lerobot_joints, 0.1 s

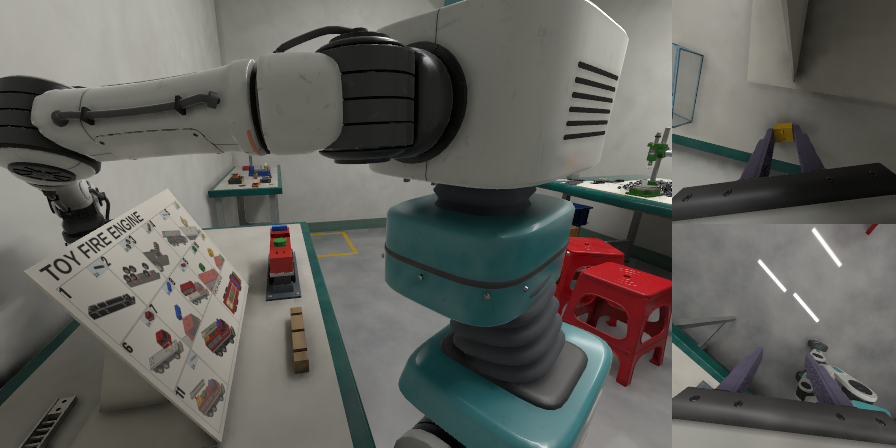R joints 93 72 -77 117 -82 104 128, 379 -330 237, 0 0 -100, -99 -16 0, 77. L joints 87 48 -116 56 -73 56 81, 590 445 20, 17 -5 -98, -96 21 -18, 34. Torso joints 388. Base. Camera -163 450 395, 73 -61 -30, -64 -77 -1
{"right_j1.pos": 92.7, "right_j2.pos": 71.6, "right_j3.pos": -76.7, "right_j4.pos": 117.3, "right_j5.pos": -81.6, "right_j6.pos": 103.5, "right_j7.pos": 127.8, "right_grip.pos": 60, "left_j1.pos": 87.0, "left_j2.pos": 48.2, "left_j3.pos": -115.9, "left_j4.pos": 55.6, "left_j5.pos": -72.7, "left_j6.pos": 55.9, "left_j7.pos": 80.9, "left_grip.pos": 27, "t1.pos": 388.0, "forward.pos": 0.0, "left.pos": 0.0, "turn_left.pos": 0.0}

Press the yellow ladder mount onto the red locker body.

{"right_j1.pos": 92.7, "right_j2.pos": 71.7, "right_j3.pos": -76.7, "right_j4.pos": 117.3, "right_j5.pos": -81.6, "right_j6.pos": 103.5, "right_j7.pos": 127.8, "right_grip.pos": 60, "left_j1.pos": 89.8, "left_j2.pos": 49.3, "left_j3.pos": -116.8, "left_j4.pos": 58.6, "left_j5.pos": -74.1, "left_j6.pos": 57.2, "left_j7.pos": 87.0, "left_grip.pos": 19, "t1.pos": 388.0, "forward.pos": 0.0, "left.pos": -0.1, "turn_left.pos": 0.0}
